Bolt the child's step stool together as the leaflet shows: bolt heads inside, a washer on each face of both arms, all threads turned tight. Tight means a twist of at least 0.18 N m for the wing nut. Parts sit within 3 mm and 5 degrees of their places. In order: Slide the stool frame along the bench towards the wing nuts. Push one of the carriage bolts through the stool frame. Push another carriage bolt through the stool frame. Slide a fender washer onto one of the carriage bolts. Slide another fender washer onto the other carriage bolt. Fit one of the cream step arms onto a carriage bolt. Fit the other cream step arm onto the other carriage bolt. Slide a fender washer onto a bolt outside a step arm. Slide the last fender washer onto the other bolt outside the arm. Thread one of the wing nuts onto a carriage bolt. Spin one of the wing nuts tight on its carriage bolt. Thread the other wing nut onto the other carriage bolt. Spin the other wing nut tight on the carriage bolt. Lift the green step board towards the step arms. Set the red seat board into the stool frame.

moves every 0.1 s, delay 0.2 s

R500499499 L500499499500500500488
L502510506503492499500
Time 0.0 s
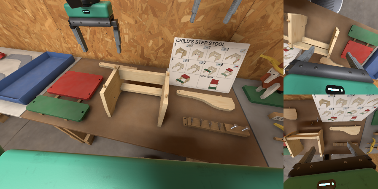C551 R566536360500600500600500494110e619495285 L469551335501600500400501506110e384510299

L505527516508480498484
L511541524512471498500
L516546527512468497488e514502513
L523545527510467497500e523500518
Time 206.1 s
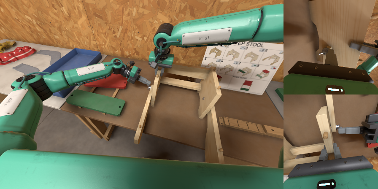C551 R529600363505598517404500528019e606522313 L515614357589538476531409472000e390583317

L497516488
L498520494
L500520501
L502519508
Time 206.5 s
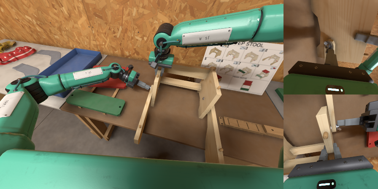C551 R529600363505598517404500528019e606522313 L514619351589537475530409472000e388586315

L504515513
L505507516
L506500517
L506493517
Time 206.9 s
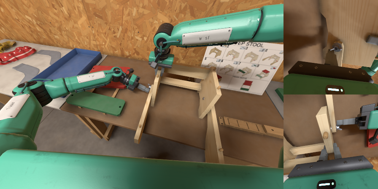C551 R529600363505598517404500528019e606522313 L515626355589538475530409472000e392590316

L505487516
L504482512
L502479504e502488505
L500479497e496486502
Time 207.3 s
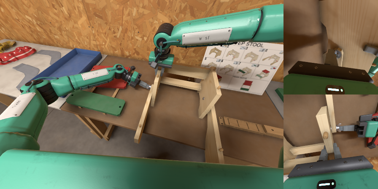C551 R529600363505598517404500528019e606522313 L517623362589538475530409472000e396588319

L498480492
L496484486
L494492482
L494499481
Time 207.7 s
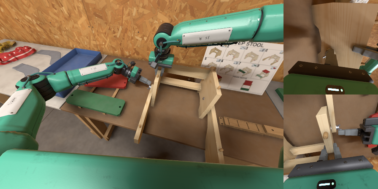C551 R529600363505598517404500528019e606522313 L516615360589538475531409472000e393583319

L495505481
L495512484
L497517489
L498520496
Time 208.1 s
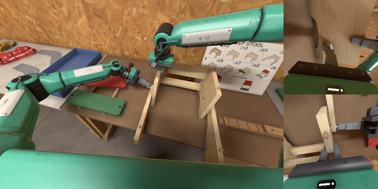C551 R529600363505598517404500528019e606522313 L514616352589538476531409472000e388584316

L500520502
L502518508
L504514513
L506506516
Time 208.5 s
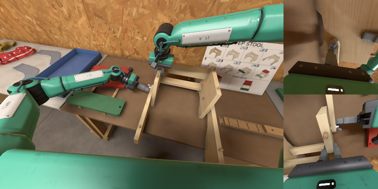C551 R529600363505598517404500528019e606522313 L514623352589537475530409472000e389588315

L506500518
L506492518
L505487516
L504481512
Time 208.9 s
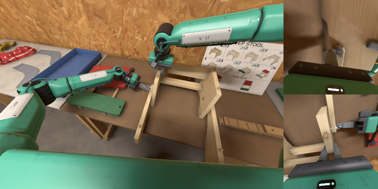C551 R529600363505598517404500528019e606522313 L516625359589538474530409472000e394589318

L502478505
L500478496
L498478491
L497479485
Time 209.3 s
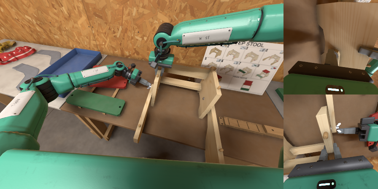C551 R529599363505598517404500529019e606522312 L517620362589538475531409472000e395586319

L494492481
L494500481
L495505482
L496508486
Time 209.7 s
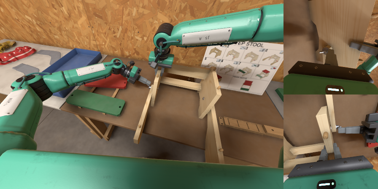C551 R529600363505598517404500528019e606522313 L515614357589538476531409472000e390583317

L497511489
L498511494e500503499
L498510496
L499507498
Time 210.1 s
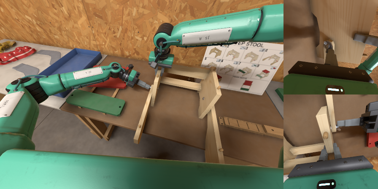C551 R529600363505598517404500528019e606522313 L514617352589537475530409472000e388585315

L499505498
hold
hold
hold
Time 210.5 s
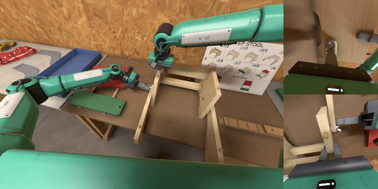C551 R529600363505598517404500528019e606522313 L514618352590537476530409472000e388586315

hold
L495499500
L490494502500501501510
L482494508504502499507
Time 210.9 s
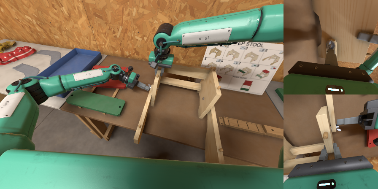C551 R529600363505598517404500528019e606522313 L514618352590537476530409472000e388585315

L478495512509504496506
L484498511517507492500
L493500507523510488510
L501502503526512486500
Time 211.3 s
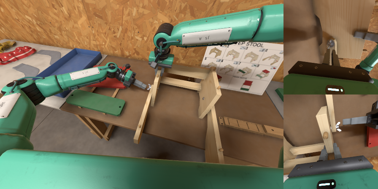C551 R529600363505598517404500528019e606522313 L507616355590536475525411462014e384587312

L503502502526513486510
L504501502525513486500
L504500502525513485511
L503499502525514484500
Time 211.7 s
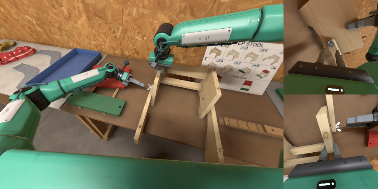C551 R529600363505598517404500528019e606522313 L507617357591527470496432427034e388596311

L503499502525514484505
L503499502524514484500
L503500502524514484500e522511507
L505502502524513483500
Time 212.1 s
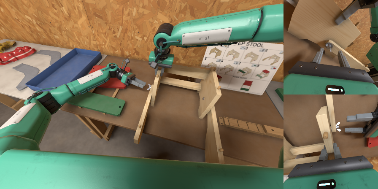C551 R529600363505598517404500528019e606522313 L508617358590521461471461413050e396604312

L506504501522511483500
L505504499514508489500
hold
hold
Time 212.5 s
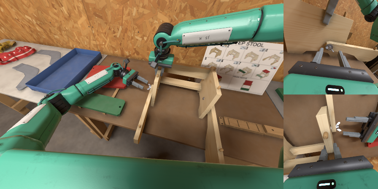C551 R529599363505598517404500528019e606522313 L510618359586514451451499413050e404608314

hold
hold
hold
hold
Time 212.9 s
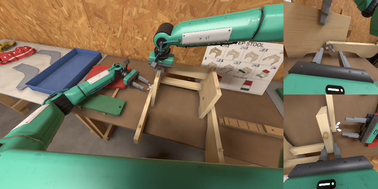C551 R529599363505598517404500528019e606522313 L510618359585514450449501414050e404608314

hold
hold
hold
hold
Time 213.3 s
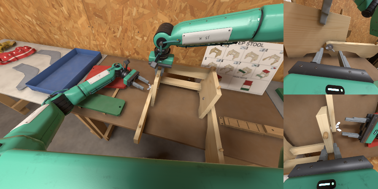C551 R529599363505598517404500528019e606522313 L510618359586514450450501414050e404608314

hold
hold
hold
hold
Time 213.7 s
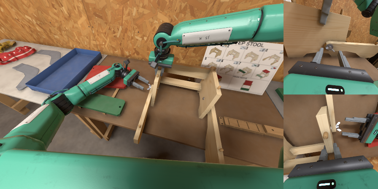C551 R529599363505598517404500528019e606522313 L510618359586514450450501414050e404608314

hold
hold
hold
hold
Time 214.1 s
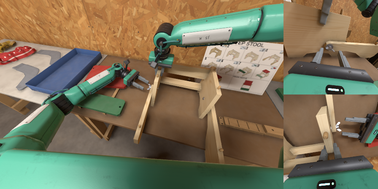C551 R529599363505598517404500528019e606522313 L510618359586514450450501414050e404608314

hold
hold
hold
L506501497
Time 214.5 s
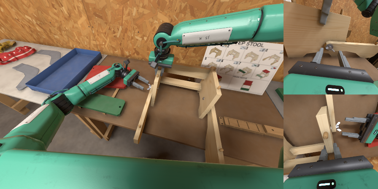C551 R529599363505598517404500528019e606522313 L510618359586514450450501414050e404608314

L511502494500499499500
L514502492
L512502492
L508501495
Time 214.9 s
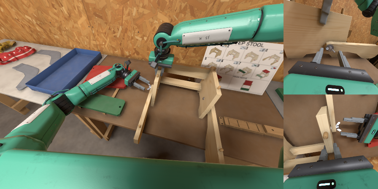C551 R529599363505598517404500528019e606522313 L513619358586514451450501413050e406610314

L503500498
hold
L500499500500500500460
L500499499500500500460
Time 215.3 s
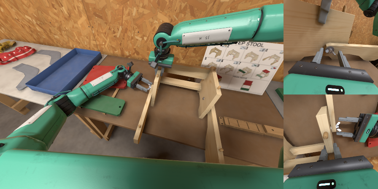C551 R529599363505598517404500528019e606522313 L516620356586513451450501413050e407610314

L500499499500500500460
L500499500500500500490
L500499500500500500490
L500499500501500500490
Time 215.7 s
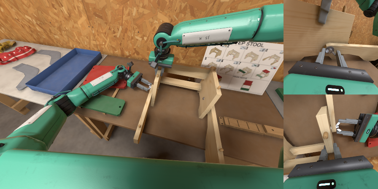C551 R529599363505598517404500528019e606522313 L516620356586513451450501413037e407610314

hold
hold
hold
hold
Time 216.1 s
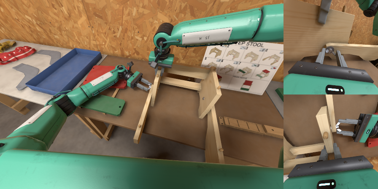C551 R529599363505598517404500528019e606522313 L516619356586514451450502413037e407610314

hold
hold
L500500500515500495500
L500500500530499491500
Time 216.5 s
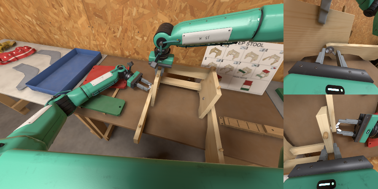C551 R529599363505598517404500528019e606522313 L516619356586514450450502414037e407610314

L500500500537499488500
L500500500538500488500e491504493
L500500500538500488500
L500500500538499489500
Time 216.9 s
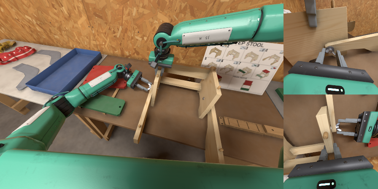C551 R529599363505598517404500528019e606522313 L516620357588522458453542422037e403612312

L500500501538500489500
L500499500538500488500
L500499500533500490500
L500499500527500491500
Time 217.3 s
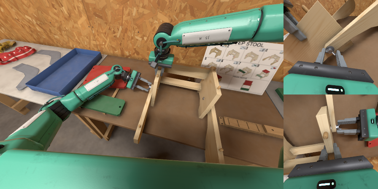C551 R529599363505598517404500528019e606522313 L516620357592528473463583458037e399616306

L499499500523500493500
L499499500519500494500
L499500499516501495500
L499500499512501496500
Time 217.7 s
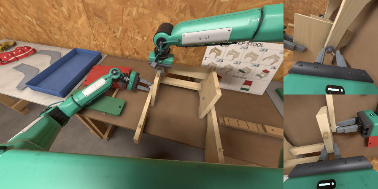C551 R529599363505598517404500528019e606522313 L516620357595526484473596493036e398620302

L499500499507500497500
L499500499502500499514
hold
hold
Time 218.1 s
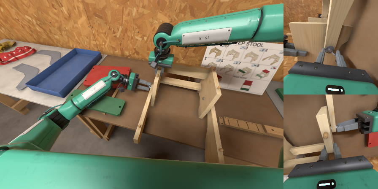C551 R529599363505598517404500528019e606522313 L516620357596524487477597508036e398622300

hold
hold
hold
hold
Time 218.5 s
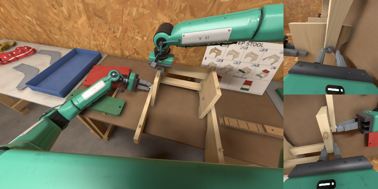C551 R529599363505598517404500528019e606522313 L516620357596524487477597508050e398622300

R500504498
L501499499497500501500
L501499499482501505500
L500499499465501510500e504481519
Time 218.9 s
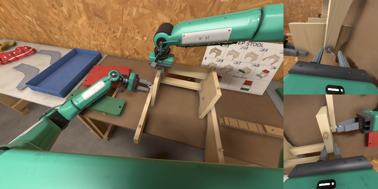C551 R529599363505598517404500528019e606522313 L516620357596524487477597507050e398622300

L500499498455500513500
L500499498454500514500
L500499497454501514500
L500499498458501513500
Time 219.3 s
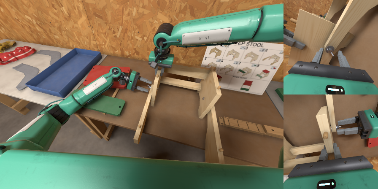C551 R529600363505598517404500528019e606522313 L516620357593527473464584460050e400615307

L500499499473500509500
L500499499489500504460
L499500499498500501460
L500500499501500500460
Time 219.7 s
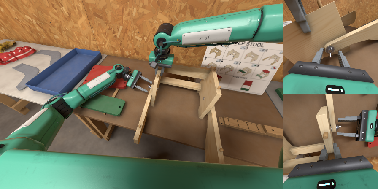C551 R529600363505598517404500528019e606522313 L516620357589524460454549426043e403612311

L500499499501500500479
hold
hold
hold
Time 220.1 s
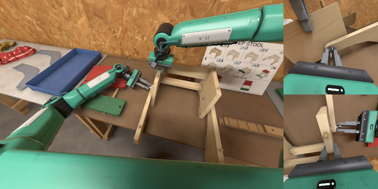C551 R529600363505598517404500528019e606522313 L516620357589524460454549426015e403612311

hold
hold
hold
L500501498515500495500
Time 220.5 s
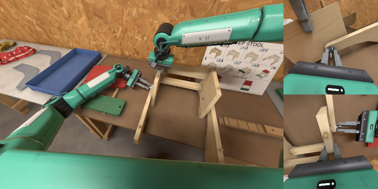C551 R529600363505598517404500528019e606522313 L516620357589524460454549426015e403612311

L500501498529500491500
L500501499536500489500
L500501498536501490500
L500501499533501491500e494508490
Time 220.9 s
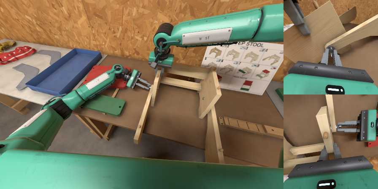C551 R529600363505598517404500528019e606522313 L516620357591526468459570441015e401615308

L500501499529501493500
L500501499525501494500
L500501500522500495500
L500501500519500496500
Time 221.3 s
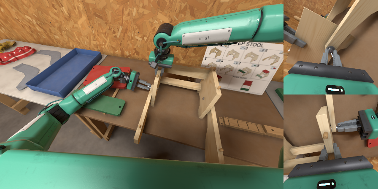C551 R529600363505598517404500528019e606522313 L516619357594526479470592476017e398618304

L500501500516501497500
hold
L501501500507501500500
hold
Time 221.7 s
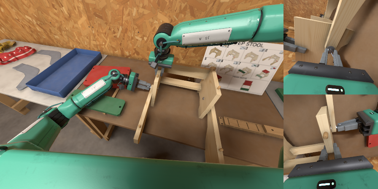C551 R529600363505598517404500528019e606522313 L516620357596524484475597495019e398621301

hold
hold
hold
hold
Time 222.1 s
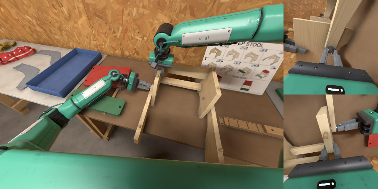C551 R529600363505598517404500528019e606522313 L516620357596524485476597496019e398621301

R501502498 L501501500504501501536
R501500498500500500525
hold
R501499498
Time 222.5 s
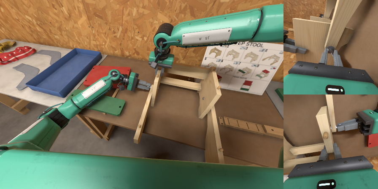C551 R529600363505598517404500528019e606522313 L516620357596524485475597496040e398621301

L500498498
hold
hold
hold
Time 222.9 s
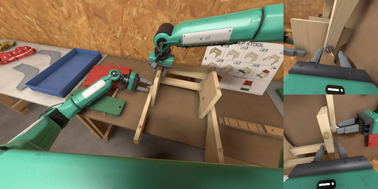C551 R529600362505598517404500528044e607522312 L516620357596525485475597499055e398621301

hold
hold
hold
hold
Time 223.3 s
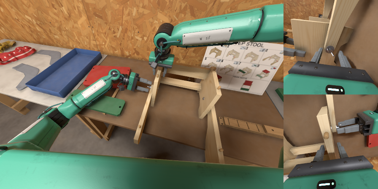C551 R529600362505598517404500528044e607522312 L516620357596525485475597499055e398621301

hold
hold
R499479496 L489496501
R500460494501501500503 L477490503
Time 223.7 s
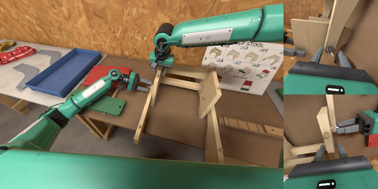C551 R529600362505598517404500528044e607522312 L516620357596525485475597499055e398621301

R511453502508508500500e508476483 L471481503
R526462515515515500500e513477480 L473474503
R540476530519521499500 L475468504
R547490540520525498503 L478467504
